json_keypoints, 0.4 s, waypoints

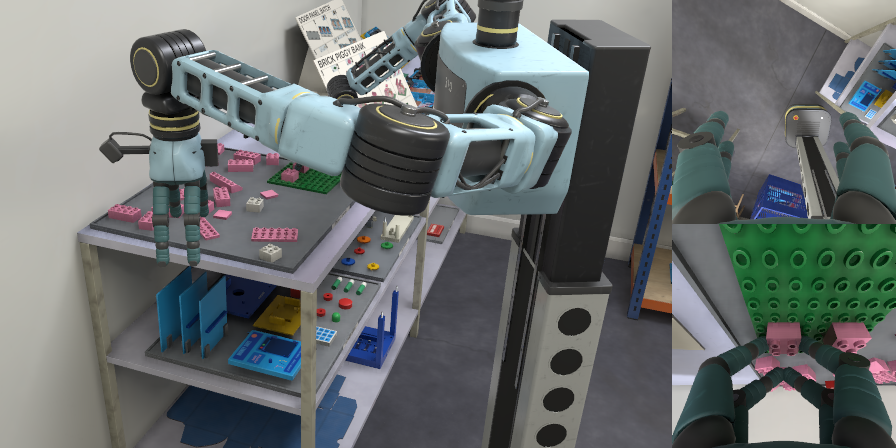R 338 -625 44, 49 -24 -84, 44 90 0, 25, tips 18 -21 130, 19 21 130, -19 5 126, -19 -6 127. L 505 238 291, 0 0 -100, 0 -100 0, 112, tips 19 66 131, 19 -66 131, -19 -66 131, -19 66 131. Base. Camera 379 1082 728, -8 -89 -45, -100 7 2
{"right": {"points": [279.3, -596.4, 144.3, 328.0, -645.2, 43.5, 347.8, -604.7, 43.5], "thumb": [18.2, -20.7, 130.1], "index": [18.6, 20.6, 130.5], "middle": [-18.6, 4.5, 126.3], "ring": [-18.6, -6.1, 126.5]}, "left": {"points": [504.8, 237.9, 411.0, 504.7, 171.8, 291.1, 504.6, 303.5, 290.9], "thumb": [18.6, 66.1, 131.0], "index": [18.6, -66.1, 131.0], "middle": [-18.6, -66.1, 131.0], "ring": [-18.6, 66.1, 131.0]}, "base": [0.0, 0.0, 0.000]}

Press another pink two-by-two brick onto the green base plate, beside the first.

{"right": {"points": [274.3, -595.7, 153.1, 318.9, -649.9, 51.2, 345.0, -595.4, 51.5], "thumb": [18.1, -30.8, 130.3], "index": [18.6, 30.8, 130.7], "middle": [-18.6, 21.6, 129.0], "ring": [-18.6, -21.1, 129.1]}, "left": {"points": [505.9, 235.4, 411.5, 505.6, 169.6, 291.5, 505.5, 301.3, 291.5]}}
